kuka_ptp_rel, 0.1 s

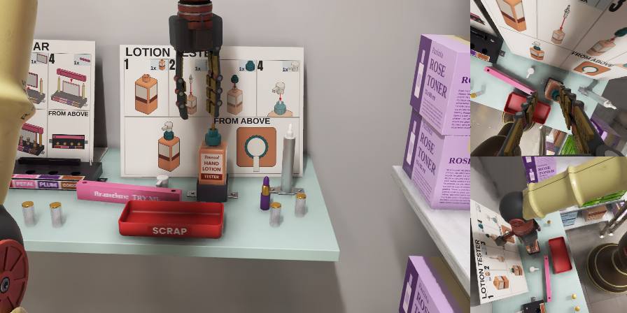R joints 3 27 22 66 0 61 147, 749 -40 198, 7 -1 -100, 50 -86 5, 48. Torso joints 267. Camera -195 -224 487, 92 10 -38, 12 -99 2

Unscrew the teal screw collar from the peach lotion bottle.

PTP_REL {A1 0.66, A2 0.74, A3 -0.40, A4 -0.75, A5 0.00, A6 1.31, A7 4.84}
